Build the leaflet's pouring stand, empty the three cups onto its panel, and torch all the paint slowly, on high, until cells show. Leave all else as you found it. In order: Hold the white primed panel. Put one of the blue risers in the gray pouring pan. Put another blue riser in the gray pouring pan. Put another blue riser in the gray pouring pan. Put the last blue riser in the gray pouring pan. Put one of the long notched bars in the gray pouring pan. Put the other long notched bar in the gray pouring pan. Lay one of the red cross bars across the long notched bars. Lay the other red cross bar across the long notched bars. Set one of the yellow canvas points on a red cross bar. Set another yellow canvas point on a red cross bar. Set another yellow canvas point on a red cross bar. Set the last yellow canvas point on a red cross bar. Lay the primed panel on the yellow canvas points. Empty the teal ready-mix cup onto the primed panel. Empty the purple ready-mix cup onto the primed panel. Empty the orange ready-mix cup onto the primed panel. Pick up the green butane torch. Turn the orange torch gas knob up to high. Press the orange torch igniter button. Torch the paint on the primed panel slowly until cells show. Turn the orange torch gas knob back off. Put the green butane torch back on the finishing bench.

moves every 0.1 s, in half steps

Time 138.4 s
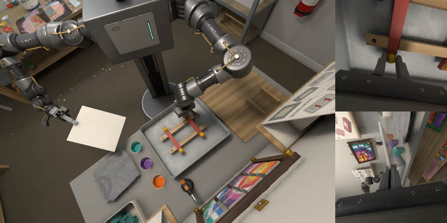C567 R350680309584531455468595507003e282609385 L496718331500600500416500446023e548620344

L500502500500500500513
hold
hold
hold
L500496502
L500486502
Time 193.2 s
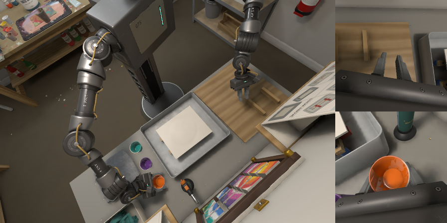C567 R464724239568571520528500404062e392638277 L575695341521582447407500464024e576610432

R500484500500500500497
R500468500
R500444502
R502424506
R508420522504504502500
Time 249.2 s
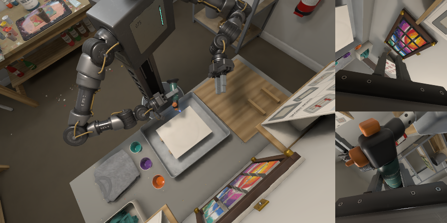C567 R487678351582507557470590531038e371658292 L536651329497526403546415476022e573652448

hold
hold
R494498496
R490498490
R494500490
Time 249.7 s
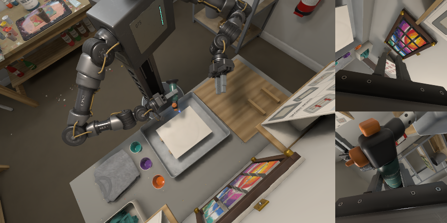C567 R486678350582507557470590531038e370657291 L536651329497526403546415476022e573652448

R500500490
R506498492
R506498492
R506500492
R506500492
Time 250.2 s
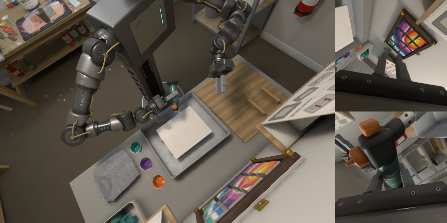C567 R487678348582507557470590531038e370656291 L536651329497526403546415476022e573652448

R506498492
R506498492
R506500492
R506498494
R506498494
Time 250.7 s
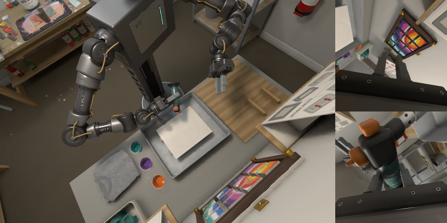C567 R488678346582507557470590531038e371656290 L536651329497526403546415476022e573652448

R506498492
R506500492
R506500492
R504500492
R504498492
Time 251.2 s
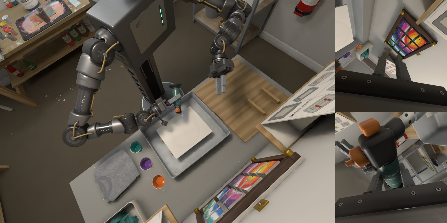C567 R490678344582507557470590531038e372656290 L536651329497526403546415476022e573652448

R506498494
R506500494
R506500492
R506498492
R506498492
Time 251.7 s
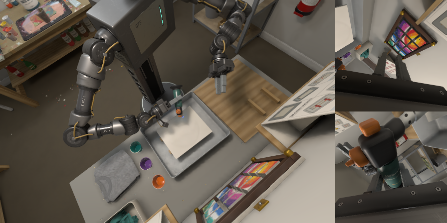C567 R491678341582507557470590531038e373657290 L536651329497526403546415476022e573652448

R506498492
R506500492
R506500492
R506500492
R506498494
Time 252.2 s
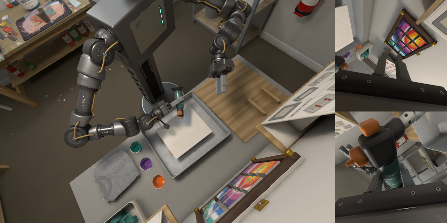C567 R493678339582507557470590531038e375657289 L536651329497526403546415476022e573652448

R504498494
R504498492
R506498492
R506498492
R506500492
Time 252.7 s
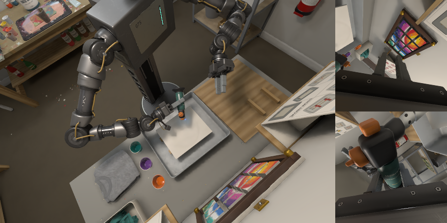C567 R494678337582507557470590531038e376657289 L536651329497526403546415476022e573652448

R506500492
R506498492
R506498492
R506500492
R506500494
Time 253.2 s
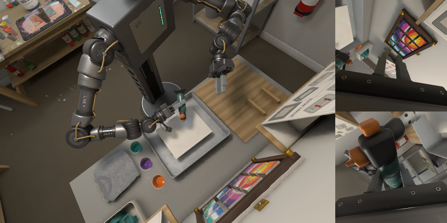C567 R496678335582507557470590531038e377657288 L536651329497526403546415476022e573652448

R506498494
R506498492
R504500492
R504500492
R506498492
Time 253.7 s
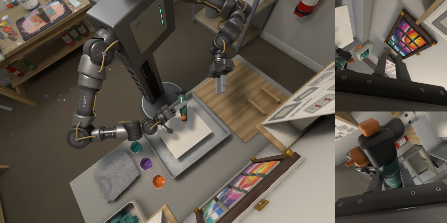C567 R497678333582507557470590531038e378657288 L536651329497526403546415476022e573652448

R506498492
R506498494
R506498494
R506500492
R506500492
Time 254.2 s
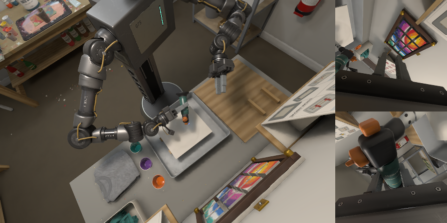C567 R499678331582507557470590531038e379658288 L536651329497526403546415476022e573652448

R506500492
R504498494
R502498496
hold
hold
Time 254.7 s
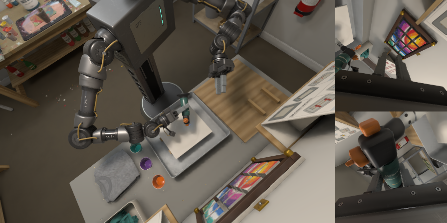C567 R500678329582507557470590531038e380658288 L536651329497526403546415476022e573652448

hold
R506500494
R510500488
R510498486
R506498490
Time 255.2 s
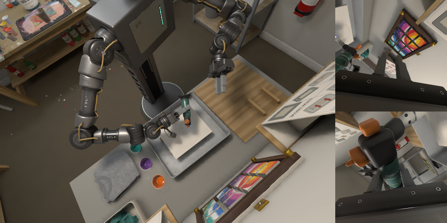C567 R502678327582507557470590531038e381658287 L536651329497526403546415476022e573652448

R506500492
R506500494
R506498494
R506498492
R506498492
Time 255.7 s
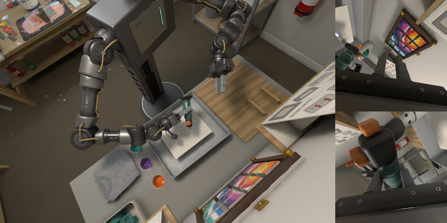C567 R503678325582507557470590531038e383658287 L536651329497526403546415476022e573652448

R504498492
R504498492
R506500492
R506500492
R506500492
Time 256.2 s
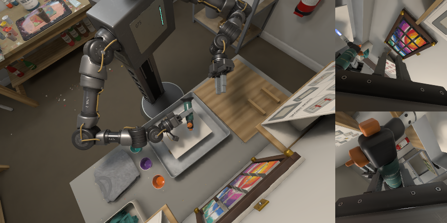C567 R505678323582507557470590531038e384658287 L536651329497526403546415476022e573652448

R506498492
R506498494
R506498494
R506498494
R506498492
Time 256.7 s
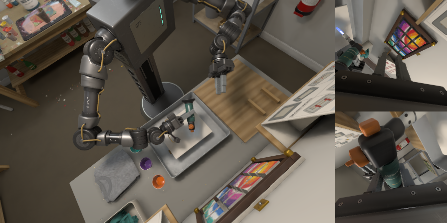C567 R506678321582507557470590531038e386659286 L536651329497526403546415476022e573652448

R506500492
R504500492
R504498492
R506498492
R506498492
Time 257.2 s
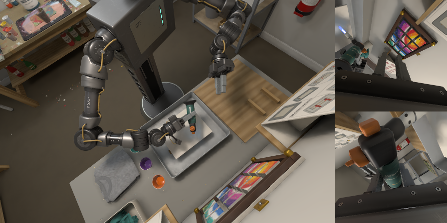C567 R508678319582507557470590531038e387659286 L536651329497526403546415476022e573652448

R506500492
R506498492
R506498494
R506500494
R506500492
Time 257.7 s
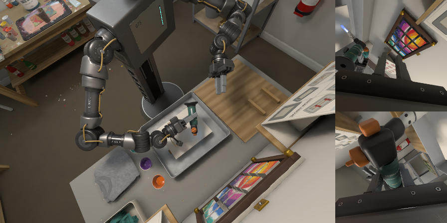C567 R509678317582507557470590531038e389659286 L536651329497526403546415476022e573652448

R506498492
R506498492
R506498494
R504500492
R504500492
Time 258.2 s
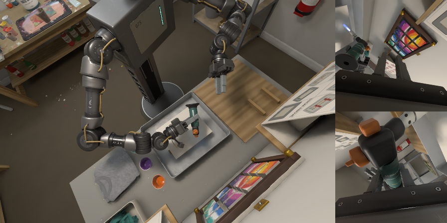C567 R511678314582507557470590531038e390659285 L536651329497526403546415476022e573652448

R506498492
R506498494
R506500492
R506500492
R506498492
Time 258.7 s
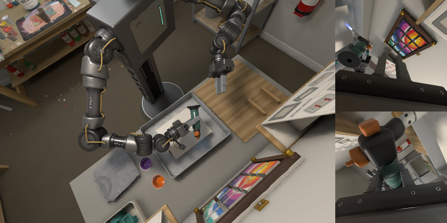C567 R512678312582507557470590531038e392659285 L536651329497526403546415476022e573652448

R506498494
R506498494
R504498492
R504498492
R506500492
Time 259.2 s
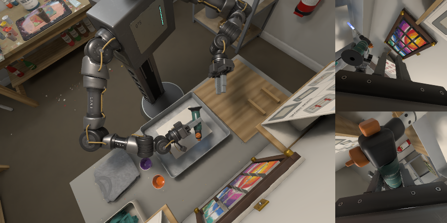C567 R514678310582507557470590531038e394659285 L536651329497526403546415476022e573652448

R506500494
R506500492
R502498484
R498498478
R496498482
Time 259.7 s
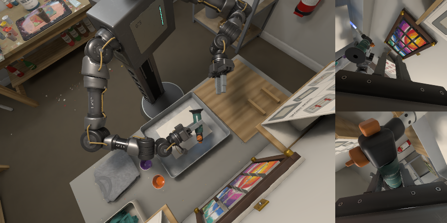C567 R515678307582507557470590531038e395659284 L537651329497526403546415476022e573652448

hold
hold
hold
hold
R492500498
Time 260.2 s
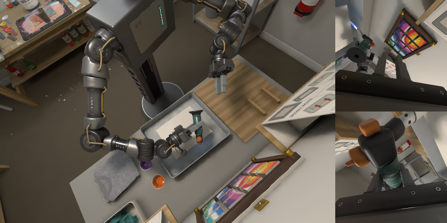C567 R515678306582507557470590531038e395658284 L536651329497526403546415476022e573652448

R486500498
R486498500
R490498506
R494498510
R494498510
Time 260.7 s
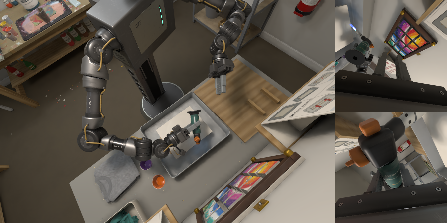C567 R512678306582507557470590531038e392658284 L536651329497526403546415476022e573652448

R494498508e494494498
R494500508e494494498
R494498508
R494498510
R494498508
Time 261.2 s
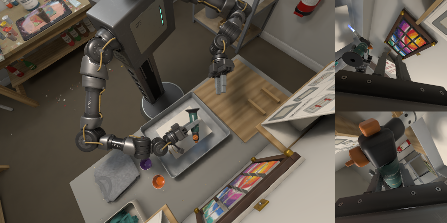C567 R510678308582507557470590531038e391657284 L536651329497526403546415476022e573652448

R494500508
R494500508
R494498510
R494498510
R494498508
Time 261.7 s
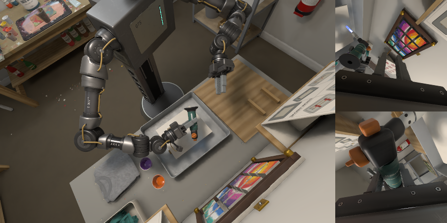C567 R509678311582507557470590531038e389657284 L536651329497526403546415476022e573652448

R494500508
R494500508
R494500510
R494498510
R494498510
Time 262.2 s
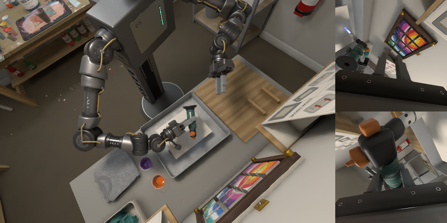C567 R507678313582507557470590531038e387657285 L536651329497526403546415476022e573652448

R494498508
R494498508
R494498508
R494500510
R494500510
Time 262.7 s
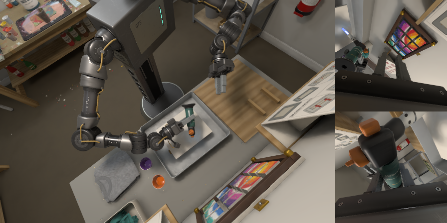C567 R506678315582507557470590531038e386657285 L536651329497526403546415476022e573652448

R494500508
R494498508
R492498508
R492498508
R494500508
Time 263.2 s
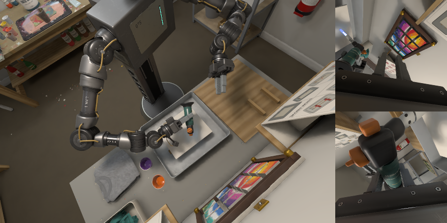C567 R504678317582507557470590531038e384656286 L536651329497526403546415476022e573652448

R494500510
R494498510
R494498510
R494498508
R494500508
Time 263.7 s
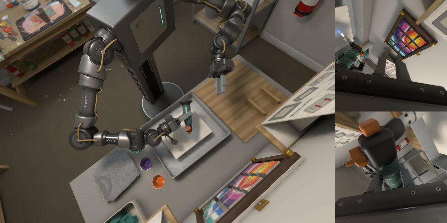C567 R503678319582507557470590531038e382656286 L536651329497526403546415476022e573652448

R494498508
R494498510
R494498508
R494500508
R494500508
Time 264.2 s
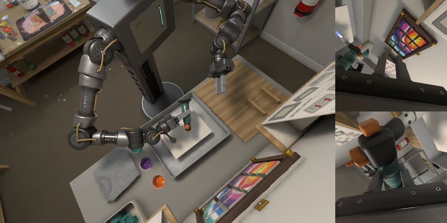C567 R501678321582507557470590531038e381656286 L536651329497526403546415476022e573652448

R494500510
R494498508
R494498508
R494498508
R494500510
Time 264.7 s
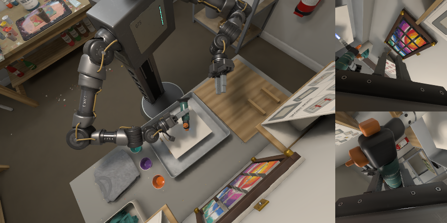C567 R500678323582508557470590531038e379656287 L536651329497526403546415476022e573652448

R494500510
R494498510
R494498508
R494498508
R494500508
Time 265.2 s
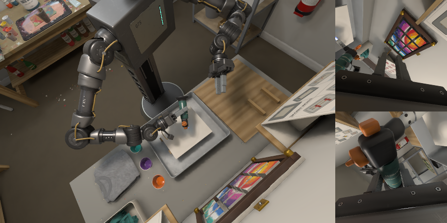C567 R498678325582507557470590531038e378655287 L536651329497526403546415476022e573652448

R494500508
R494500510
R494498510
hold
hold
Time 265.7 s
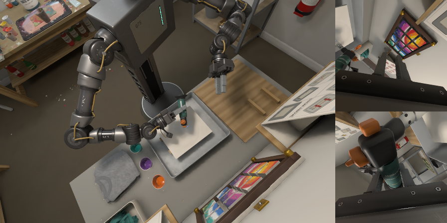C567 R497678327582507557470590531038e377655287 L536651329497526403546415476022e573652448

hold
R494498506
R490498512
R490500514
R492500512
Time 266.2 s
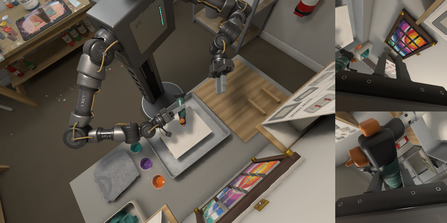C567 R495678329582507557470590531038e376655288 L536651329497526403546415476022e573652448

R494500510
R494500508
R494498510
R494498510
R494498508
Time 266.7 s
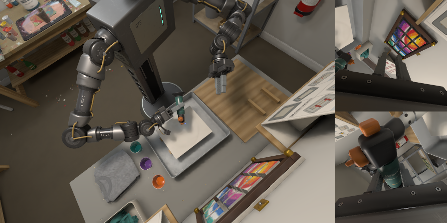C567 R494678331582507557470590531038e375655288 L536651329497526403546415476022e573652448

R494500508
R494500508
R494500508
R494498508
R494498510
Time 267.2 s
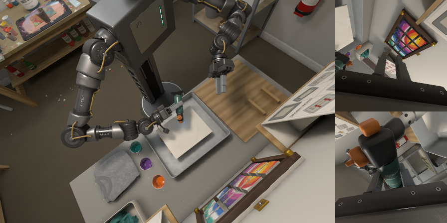C567 R492678333582507557470590531038e373654288 L536651329497526403546415476022e573652448

R494498510
R494500508
R494500508
R494498510
R494498510
